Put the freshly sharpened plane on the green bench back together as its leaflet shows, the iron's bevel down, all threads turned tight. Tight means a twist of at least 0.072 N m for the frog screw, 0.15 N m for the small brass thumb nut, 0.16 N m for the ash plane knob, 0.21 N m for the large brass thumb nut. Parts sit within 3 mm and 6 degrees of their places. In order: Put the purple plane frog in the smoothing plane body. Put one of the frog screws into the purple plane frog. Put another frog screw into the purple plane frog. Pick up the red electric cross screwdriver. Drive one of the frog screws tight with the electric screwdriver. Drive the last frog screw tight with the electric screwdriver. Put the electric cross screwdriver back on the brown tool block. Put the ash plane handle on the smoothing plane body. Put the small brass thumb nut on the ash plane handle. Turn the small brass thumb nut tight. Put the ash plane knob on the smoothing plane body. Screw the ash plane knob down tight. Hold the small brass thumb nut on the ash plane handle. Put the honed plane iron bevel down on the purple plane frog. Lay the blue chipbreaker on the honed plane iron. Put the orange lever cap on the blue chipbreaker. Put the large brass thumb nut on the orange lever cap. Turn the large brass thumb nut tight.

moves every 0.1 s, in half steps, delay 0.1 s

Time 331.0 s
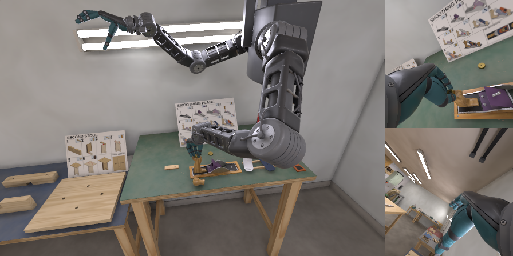C529 R403498441423557473446418481096t515488623i521606624m504606625r487607622e504539517 L498641432501600500546499411011t519465624i521438625m503440625r488443621e546562334

hold
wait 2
L497494500501518502500t495474488e476482495
L497494500501532502500
L494494499500526500500
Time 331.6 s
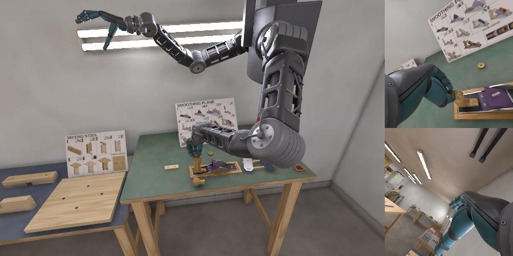C529 R403498441423557473446418481096t515488623i521606624m504606625r487607622e504539517 L498641432500600500542500409011t518465624i521438625m503440625r488443621e545561334

L494496499500512500500
hold
Lt494475488
hold
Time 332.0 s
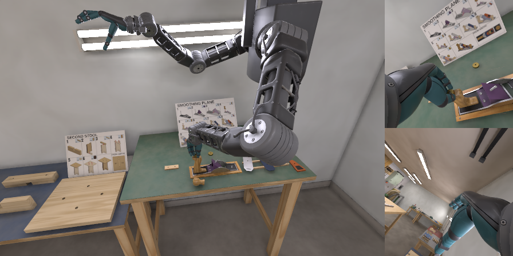C529 R403498441423557473446418481096t515488623i521606624m504606625r487607622e504539517 L498641432500600500531500405011t518465624i521437625m503440625r488443621e541559334

L497494500500510500500
L496494498500526500500
L494494499500530500500
hold
